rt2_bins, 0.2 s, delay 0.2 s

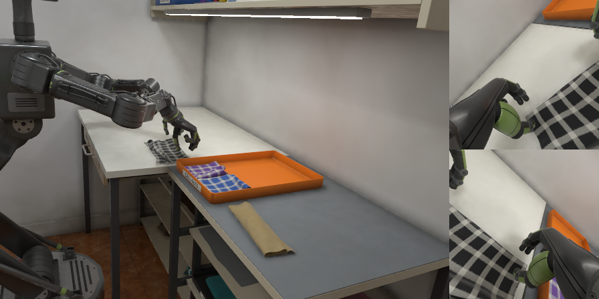R 564 -140 850, 2 -2 -100, 100 3 2, 37, tips 15 21 124, 23 73 125, 6 73 125, -10 40 66, -22 39 59. L 588 85 851, 1 0 -100, -99 16 0, 38, tips 15 -20 124, 24 -73 125, 6 -73 125, -10 -40 66, -22 -39 59. Base. Camera 68 -1512 1318, 42 86 -30, 91 -42 7

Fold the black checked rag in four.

0 128 128 128 128 128 128 155 128 128 128 128 128 128 128 128 128 128 128 128 128 128 128 128 128 128 128 128 128 152 128 128 128 128 128 128 128 128 128 128 128 128 128 128 128 128 128 128
